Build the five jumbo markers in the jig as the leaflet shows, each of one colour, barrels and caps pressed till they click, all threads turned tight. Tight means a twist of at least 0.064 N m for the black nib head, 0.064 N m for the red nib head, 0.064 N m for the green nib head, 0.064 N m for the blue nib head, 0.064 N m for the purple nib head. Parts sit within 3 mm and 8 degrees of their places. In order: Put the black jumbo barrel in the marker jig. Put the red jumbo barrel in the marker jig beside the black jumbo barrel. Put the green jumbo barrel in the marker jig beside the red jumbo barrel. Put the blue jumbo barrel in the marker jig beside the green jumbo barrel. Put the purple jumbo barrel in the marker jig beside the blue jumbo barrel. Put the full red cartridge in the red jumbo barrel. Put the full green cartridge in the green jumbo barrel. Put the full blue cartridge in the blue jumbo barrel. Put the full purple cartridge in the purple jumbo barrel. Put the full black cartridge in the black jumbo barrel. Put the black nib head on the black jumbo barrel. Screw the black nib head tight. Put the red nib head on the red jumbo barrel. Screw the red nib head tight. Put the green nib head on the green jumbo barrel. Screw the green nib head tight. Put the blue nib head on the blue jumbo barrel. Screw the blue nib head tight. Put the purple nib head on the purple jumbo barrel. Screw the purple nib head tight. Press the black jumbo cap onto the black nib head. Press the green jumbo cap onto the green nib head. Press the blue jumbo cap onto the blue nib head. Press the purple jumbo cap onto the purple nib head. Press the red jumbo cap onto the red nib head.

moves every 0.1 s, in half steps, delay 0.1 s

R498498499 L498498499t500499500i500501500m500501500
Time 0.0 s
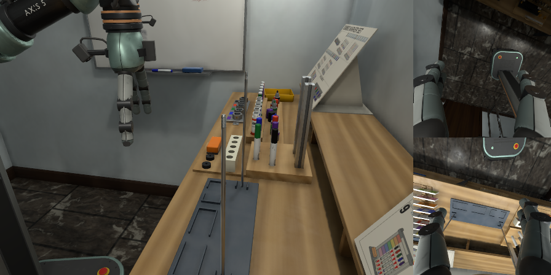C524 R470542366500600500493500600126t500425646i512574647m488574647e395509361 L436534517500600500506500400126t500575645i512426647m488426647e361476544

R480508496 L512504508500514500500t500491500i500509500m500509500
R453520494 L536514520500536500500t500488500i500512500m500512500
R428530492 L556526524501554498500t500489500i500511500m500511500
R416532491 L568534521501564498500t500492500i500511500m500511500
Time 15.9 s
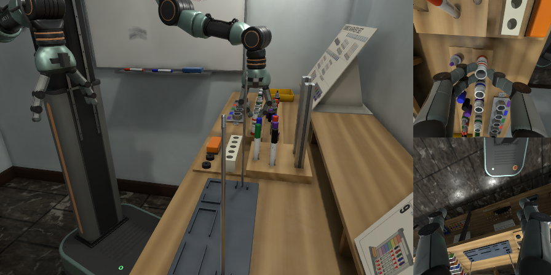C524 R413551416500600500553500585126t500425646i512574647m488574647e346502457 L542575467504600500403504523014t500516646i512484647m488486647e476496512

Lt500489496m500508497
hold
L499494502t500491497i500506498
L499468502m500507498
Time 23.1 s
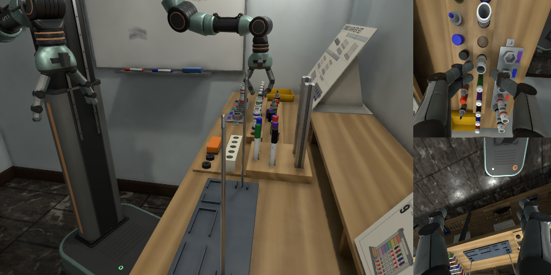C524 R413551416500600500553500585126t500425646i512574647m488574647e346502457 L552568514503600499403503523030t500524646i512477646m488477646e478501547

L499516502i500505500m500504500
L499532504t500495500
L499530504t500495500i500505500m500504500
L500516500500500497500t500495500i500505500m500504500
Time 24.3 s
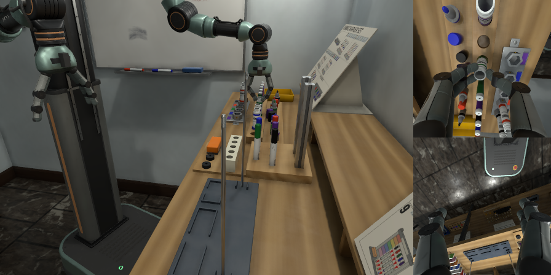C524 R414551416500600500553500585126t500425646i512574647m488574647e346502457 L553575514504600499403504523012t500514645i512486646m488484646e479501545

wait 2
L499498502m500507498
Li500507498
L499498502t500491496m500507497
Li500508497
Lt500490496m500508497
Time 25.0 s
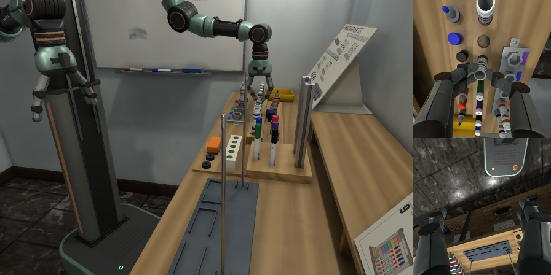C524 R414551416500600500553500585126t500425646i512574647m488574647e346502457 L553575514504600499403504523012t500514645i512486646m488484646e479501545

hold
L497482500
L497456500t500489496
L489430504i500508497m500509497
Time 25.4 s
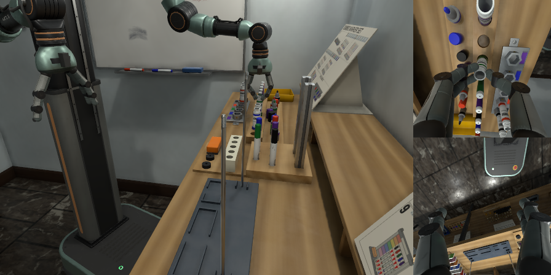C524 R414551416500600500553500585126t500425646i512574647m488574647e346502457 L553572514504600499403504523011t500514645i512486646m488484646e478501546

L475416508
L457430524t500489495i500509497
L437462546
L439496572
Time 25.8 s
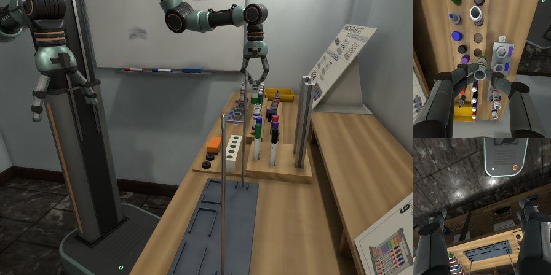C524 R414551416500600500553500585126t500425646i512574647m488574647e346502457 L546558518504600499403505523011t500513645i512486646m488484646e475502554

L461516593
L484524596
L492528590
L495528571
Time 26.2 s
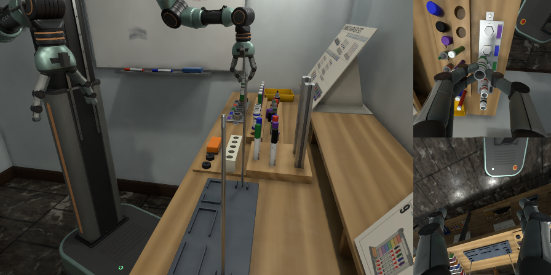C524 R413551417500600500553500585126t500425646i512574647m488574647e346503457 L539561537504600499403504523011t500513645i512486646m488484646e469497575

L494528550
L495520527
hold
L497500503
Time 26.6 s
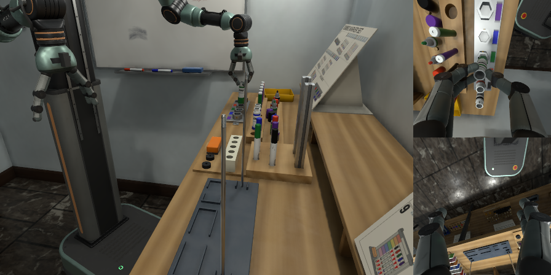C524 R414551416500600500553500585126t500425646i512574647m488574647e346503457 L538567546504600499403504523011t500513645i512486646m488484646e467493583

hold
hold
L500504494500494500500t500489496m500510496
L499510492500490500500
L498518493500492500500
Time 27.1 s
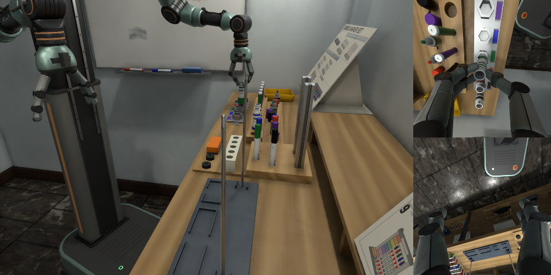C524 R414551416500600500553500585126t500425646i512574647m488574647e346503457 L538567546504600499402504521011t500513645i512486646m488484646e467493583

L497522497
L496524502
L495526503
L495526503
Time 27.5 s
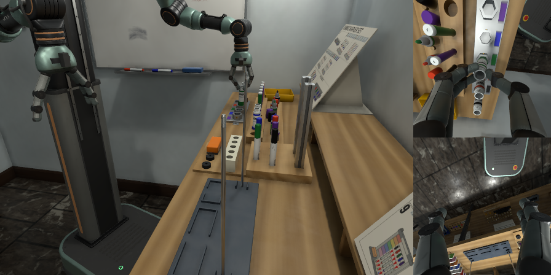C524 R413551416500600500553500585126t500425646i512574647m488574647e346502457 L539572545504600499402504518011t500513645i512487646m488484646e467495580

L495524506
L495522506
hold
Lt500488495m500508498
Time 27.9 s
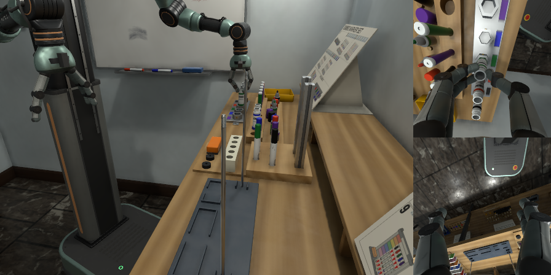C524 R413551416500600500553500585126t500425646i512574647m488574647e346502457 L538574545504600499402505518010t500513645i512487645m488485645e466496579

hold
Lt500491496i500506498m500506498
L496510505t500497499i500502499m500502499
L497506503t500501500i500499500m500499500
L497504503t500502500i500498500m500498500
L497496503t500504500i500497500m500497500
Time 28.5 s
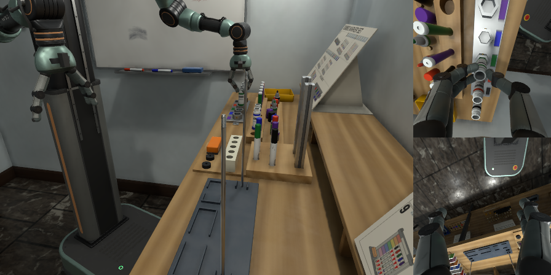C524 R413551416500600500553500585126t500425646i512574647m488574647e346503457 L538574546504600499402504518013t500514645i512486645m488483646e466496579

L497474503t500505500i500495500m500496500
L497448500t500509500i500491501m500492500
L499428489i500492501m500495501
L501420474i500495501m500498501
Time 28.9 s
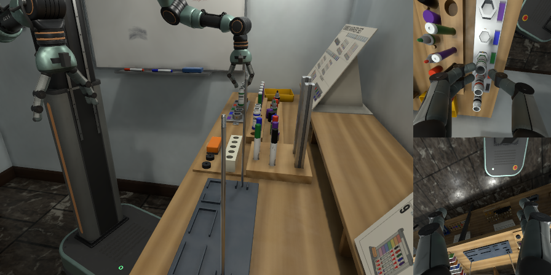C524 R414551416500600500553500585126t500425646i512574647m488574647e346503457 L538567546504600499402504518025t500521645i512480646m488478646e467494582

L502440444500502500500i500499501
L504470414
L506496400502502501500
L508508397502502501500
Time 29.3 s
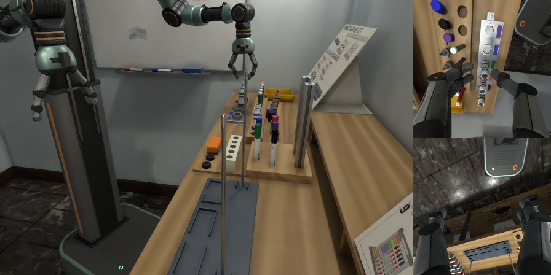C524 R413551417500600500553500585126t500425646i512574647m488574647e346503457 L539557532504600499402504519030t500524645i512477647m488477647e469496577

L506514397500502500500
L505514402
L505514402500502500500
L506514403
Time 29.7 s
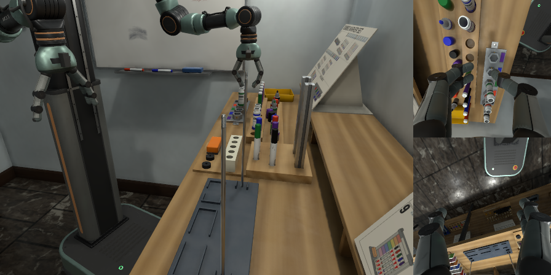C524 R414551416500600500553500585126t500425646i512574647m488574647e346503457 L541560511503600499402503520030t500524645i512477647m488477647e470504553

L507514401500502497500
L506514403500502497500
L505514413500502500500
L504516427500502500500
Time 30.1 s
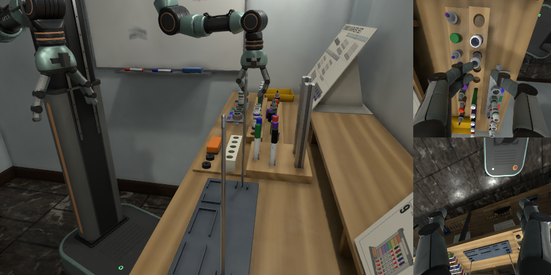C524 R414551416500600500553500585126t500425646i512574647m488574647e346502457 L543564489503600500402503521030t500524645i512477647m488477647e472504532

L503520447
L500520466498502499500
L499512486
hold
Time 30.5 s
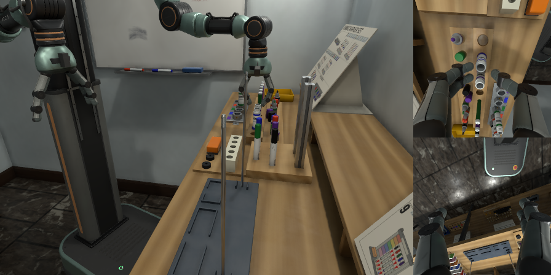C524 R414551416500600500553500585126t500425646i512574647m488574647e346502457 L544568479503600500403503523030t500524645i512477647m488477647e475500521

hold
hold
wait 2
L500516503t500496500i500506500m500505500
L500532503
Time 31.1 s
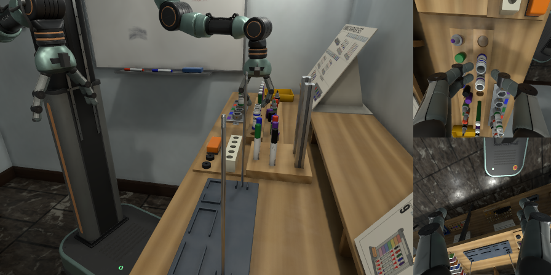C524 R413551416500600500553500585126t500425646i512574647m488574647e346502457 L544569479503600499403503523030t500524645i512477647m488477647e475500521

L500528503i500506500m500505500
L499516502t500496501i500506500m500505500
L499506502t500496501i500506500m500505500
Lt500496500i500506500m500505500
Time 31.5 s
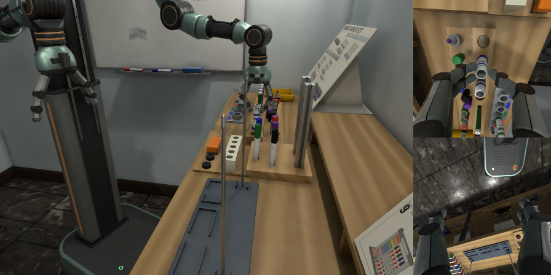C524 R414551416500600500553500585126t500425646i512574647m488574647e346502457 L545574479503600499403503523020t500520645i512484647m488482647e476499520

L497498500t500494500i500503500m500505500
Lt500499499i500501499m500505500
Lt500497498i500504498m500502499
Lt500492497i500508497m500505498
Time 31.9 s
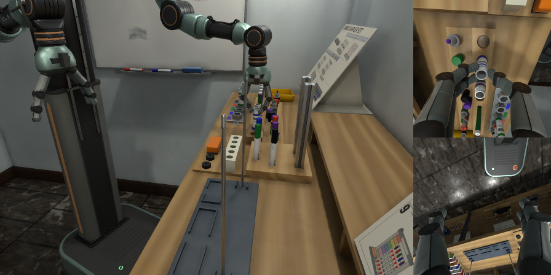C524 R413551416500600500553500585126t500425646i512574647m488574647e346502457 L544575479503600499403503523014t500517646i512486648m488486647e476499520

Lt500489496i500509497m500506497
hold
L499494502
L499470502m500507497
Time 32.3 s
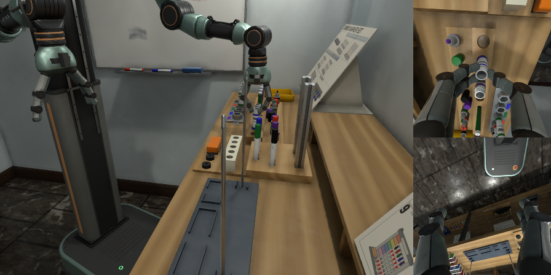C524 R413551416500600500553500585126t500425646i512574647m488574647e346502457 L544575479503600499403503523012t500516645i512488647m488487646e476499520

L496444502
L486424504
L473418511t500490496i500508497
L451442530t500488496i500509497m500508497
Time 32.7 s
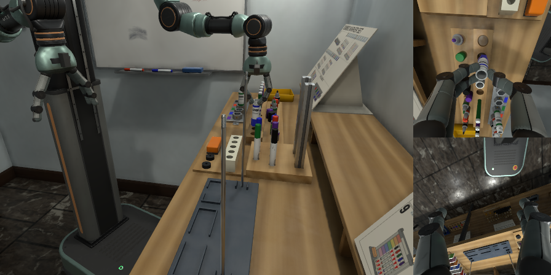C524 R414551416500600500553500585126t500425646i512574647m488574647e346502457 L543565479504600499403504523012t500516645i512488647m488487646e473501522

L439474553t500487495i500510496m500509496
L457496579
L484510596
L499516607
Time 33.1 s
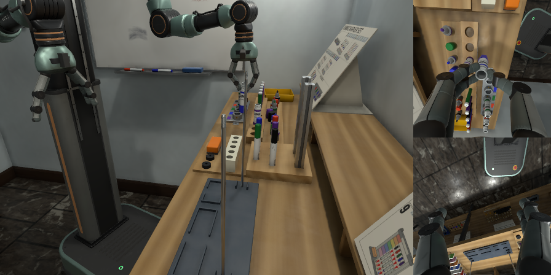C524 R413551416500600500553500585126t500425646i512574647m488574647e346502457 L533557490504600499403504523011t500516645i512488647m488487646e464507532

L504516603
L506516602
L504516603
L502516591
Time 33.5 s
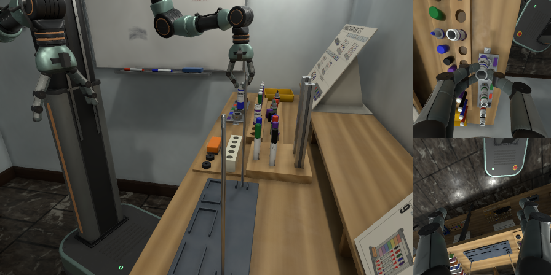C524 R414551416500600500553500585126t500425646i512574647m488574647e346503457 L534561512503600499403504523011t500516645i512488647m488487646e464506554

L502516578
L502520559
L500520540
L499514520
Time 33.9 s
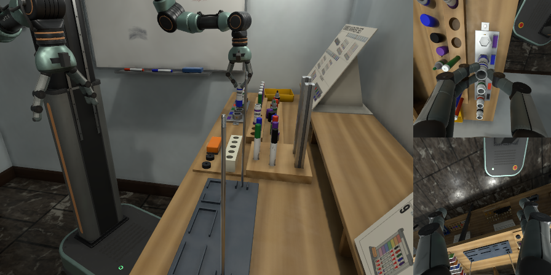C524 R413551416500600500553500585126t500425646i512574647m488574647e346502457 L535565529503600499403504523011t500516645i512488647m488487646e465501570

hold
hold
hold
hold
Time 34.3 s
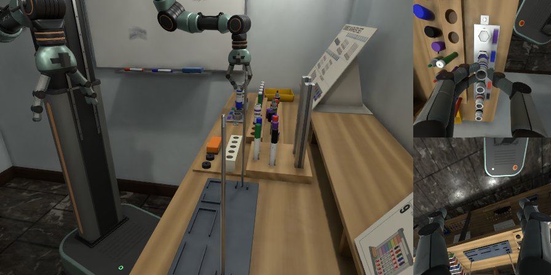C524 R414551416500600500553500585126t500425646i512574647m488574647e346503457 L535567532503600499403503523011t500516645i512488647m488487646e465500572

hold
L500502497500488500500
L503508497500480500500
L501516498500486500500
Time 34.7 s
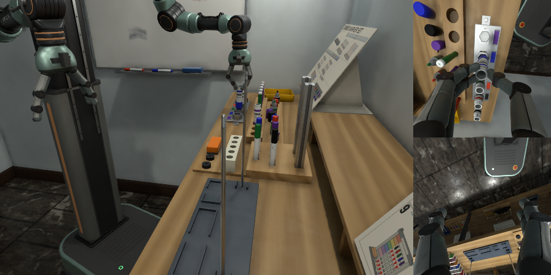C524 R414551416500600500553500585126t500425646i512574647m488574647e346503457 L535568531503600499402503517011t500516645i512488647m488487646e465501571

L498522499
L497526500
L496526502
L495526503
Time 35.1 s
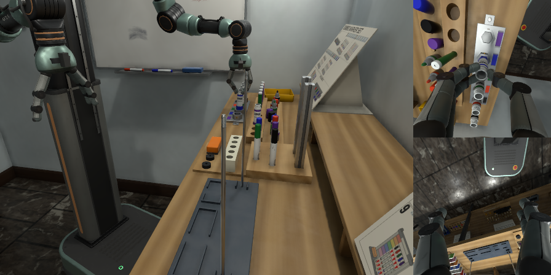C524 R413551416500600500553500585126t500425646i512574647m488574647e346502457 L536572531503600499401503514011t500516645i512489646m488488646e465502569

L492524504
hold
hold
hold
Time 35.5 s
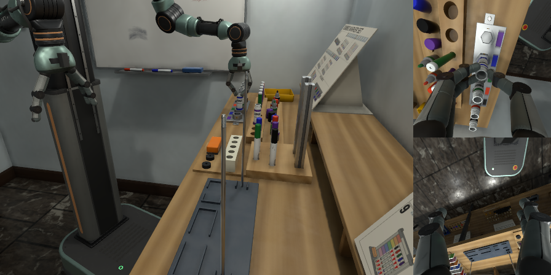C524 R413551416500600500553500585126t500425646i512574647m488574647e346502457 L535574531504600499401504514010t500516645i512489646m488488645e464502568

L497510503t500494498i500505499m500504499
L497506503t500499500i500500501m500500501
L497502503t500501500i500498500m500498500
L496496502t500503500i500497500m500497500
L496472502t500504500i500496500m500496500
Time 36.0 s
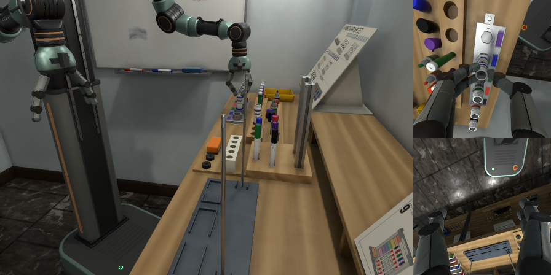C524 R413551416500600500553500585126t500425646i512574647m488574647e346503457 L535574531504600499401504514013t500517646i512488647m488487646e464502568

L497444497t500507500i500490500m500492500
L501432474t500505500i500490500
L506438447500504500500i500493500m500495501
L511466415500506500500
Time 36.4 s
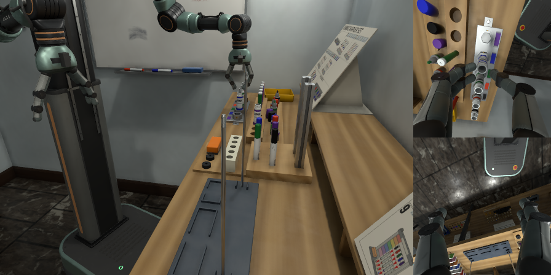C524 R414551416500600500553500585126t500425646i512574647m488574647e346503457 L535565529503600499401503514026t500523646i512480647m488480646e465501570

L513498398m500499501
L514514391500504500500
L514518394501506498500
L519520409501506498500
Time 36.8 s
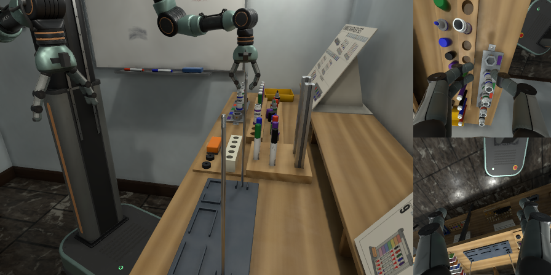C524 R414551416500600500553500585126t500425646i512574647m488574647e346503457 L539562509503600499402503517030t500524645i512477647m488477647e468505549

L525520421500506500500
L531520448498506499500
L530518471498504499500
L517510489
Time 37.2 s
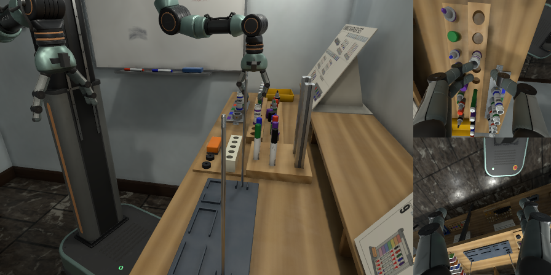C524 R413551416500600500553500585126t500425646i512574647m488574647e346502457 L544567492503600500402503522030t500524645i512477647m488477647e473503531

hold
L499498502
hold
L499498502500502500500
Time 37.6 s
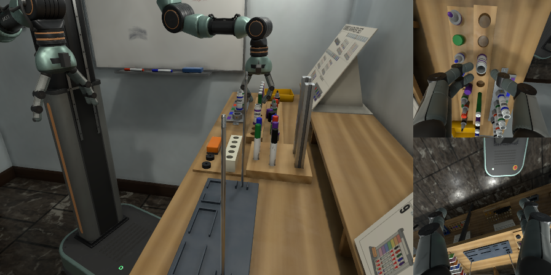C524 R414551416500600500553500585126t500425646i512574647m488574647e346502457 L547569491503600499403503522030t500524645i512477647m488477647e476502529

hold
hold
hold
hold
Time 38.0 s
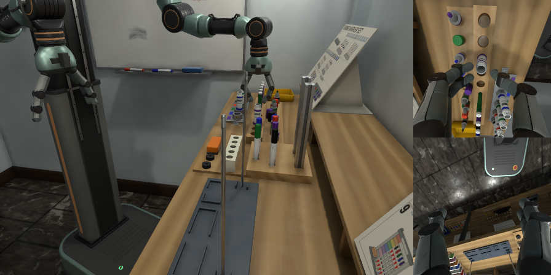C524 R414551416500600500553500585126t500425646i512574647m488574647e346502457 L547569491503600499403503523030t500524645i512477647m488477647e476502529

L497514503t500495500i500505500m500505500
L497530503
L499528502t500495500i500505500m500505500
L500516500t500495500i500505500m500505500
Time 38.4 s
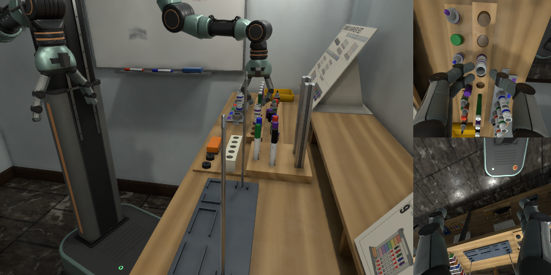C524 R413551416500600500553500585126t500425646i512574647m488574647e346502457 L547572491503600499403503523023t500521645i512480647m488480647e476501529

L500506500t500495500i500505500m500505500
Lt500495500i500505500m500505500
L497498500t500499500i500506500m500502500
Lt500497499i500503499m500503499
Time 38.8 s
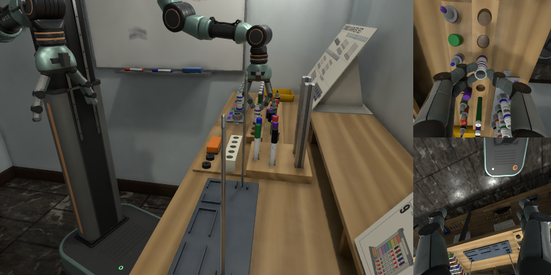C524 R414551416500600500553500585126t500425646i512574647m488574647e346502457 L547575491503600499403503523014t500516646i512484647m488485647e477501528

Lt500492496i500506497m500506497
Lt500486494i500508496m500509496
Li500509496m500509496
Lm500509497
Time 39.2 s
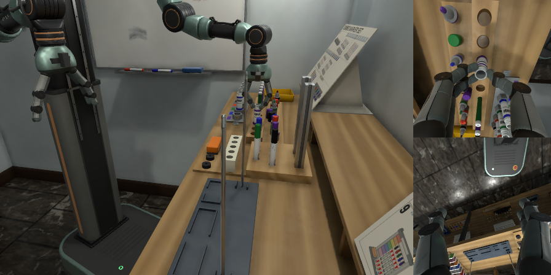C524 R413551416500600500553500585126t500425646i512574647m488574647e346502457 L547575491503600499403503523012t500515645i512486646m488486646e476501528

L499492502
L499468502
L496444505
L485432521
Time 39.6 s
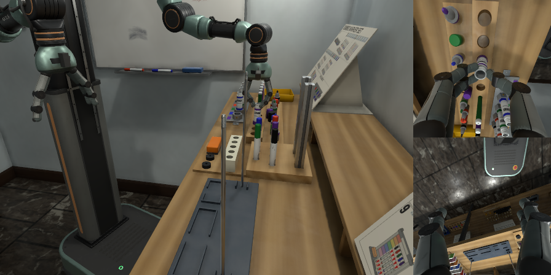C524 R414551416500600500553500585126t500425646i512574647m488574647e346502457 L547572491503600499403503523011t500514645i512486646m488486646e476501529

L474434543
L459466567
L449496585
L450516584
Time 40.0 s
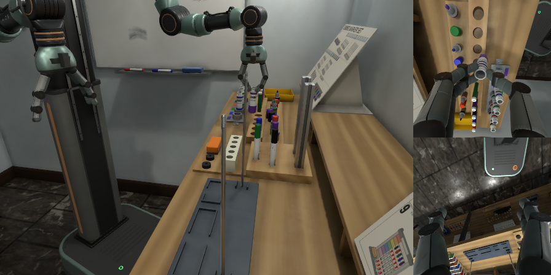C524 R413551416500600500553500585126t500425646i512574647m488574647e346502457 L542560499504600499403504523011t500514645i512486646m488486646e471505539

L455520575
L468524554
L479524534
L489514517
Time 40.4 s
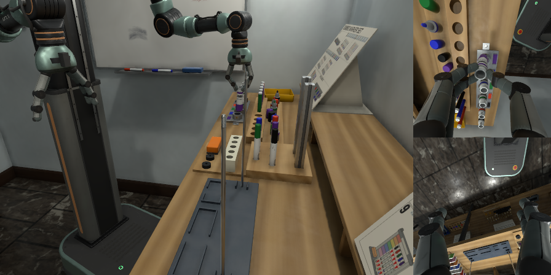C524 R413551416500600500553500585126t500425646i512574647m488574647e346503457 L533565515503600499403503523011t500514645i512486646m488486646e463506556

L493504505
hold
hold
L503502503
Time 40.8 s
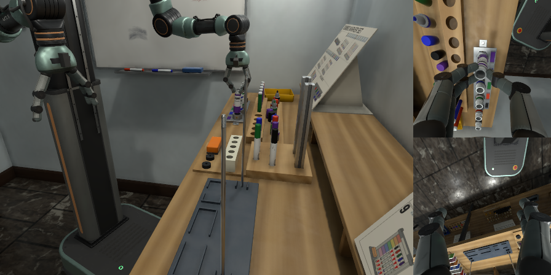C524 R414551416500600500553500585126t500425646i512574647m488574647e346503457 L531567517503600499403503523011t500514645i512486646m488486646e461506558

L505508504
L503516503
L497524500
L496524499
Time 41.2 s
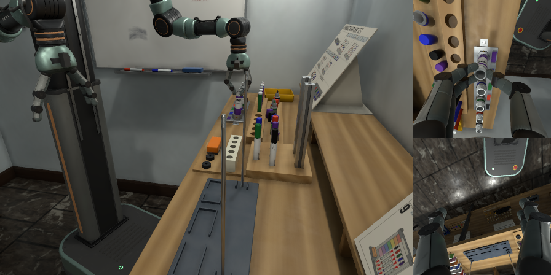C524 R414551416500600500553500585126t500425646i512574647m488574647e346503457 L532570517503600499403503523011t500514645i512486646m488486646e462506558

L493524502
L493526502
L493524502500500500500
L493522502
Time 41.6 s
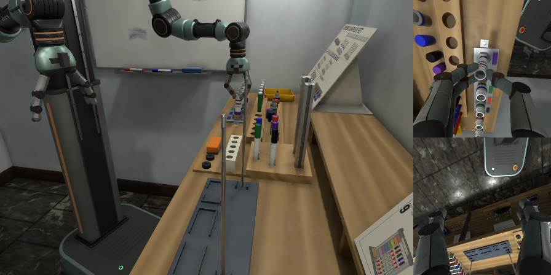C524 R413551416500600500553500585126t500425646i512574647m488574647e346502457 L532573517504600499403504523011t500514645i512486646m488487646e461506556

hold
L496514502
hold
Lt500491497i500507498m500507498
L496510502t500497499i500502499m500502499
L496504502t500501500i500499500m500499500
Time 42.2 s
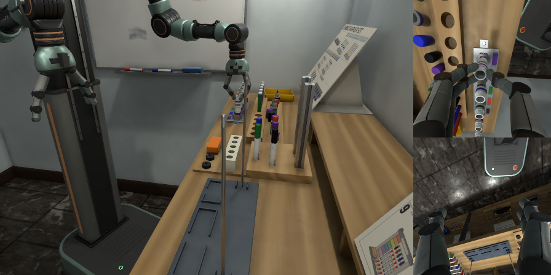C524 R413551416500600500553500585126t500425646i512574647m488574647e346502457 L532574517505600499403505523011t500514645i512486646m488487646e461506556

L496502502t500502500i500498500m500498500
L499496502t500503500i500497500m500497500
L497472503t500504500i500496500m500496500
L499444504t500507500i500494500m500493500
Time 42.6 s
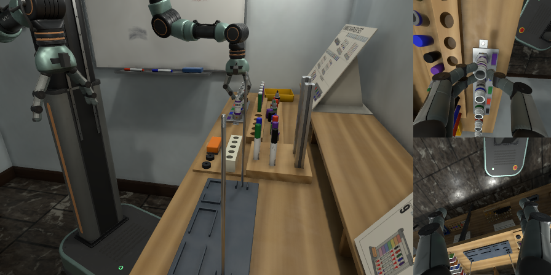C524 R414551416500600500553500585126t500425646i512574647m488574647e346503457 L532574517504600499403504523015t500517645i512484646m488485646e461507557

L509430521m500494501
L524434543m500496501
L538460566
L551486582
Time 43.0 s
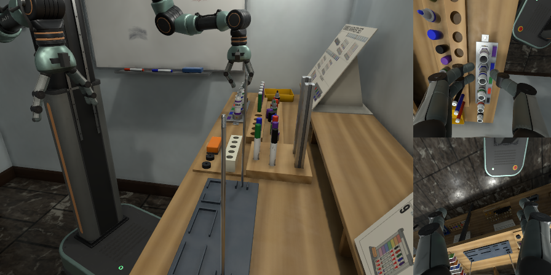C524 R413551416500600500553500585126t500425646i512574647m488574647e346503457 L534561522504600499403504523027t500523645i512478646m488479646e465503564

L556502592
L557506593
L554508591
L553506589
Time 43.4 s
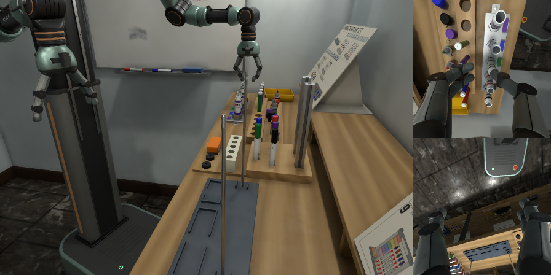C524 R414551416500600500553500585126t500425646i512574647m488574647e346503457 L546560541503600499403503523028t500523645i512478646m488478647e473494576

L553506589
L554506588
L550508584
L541510569501498498500
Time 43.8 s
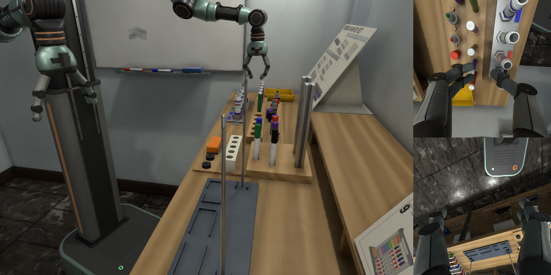C524 R414551416500600500553500585126t500425646i512574647m488574647e346503457 L558562560503600499403503523028t500523645i512478646m488478647e481487580

L530516551
L518518534
L507510516
hold
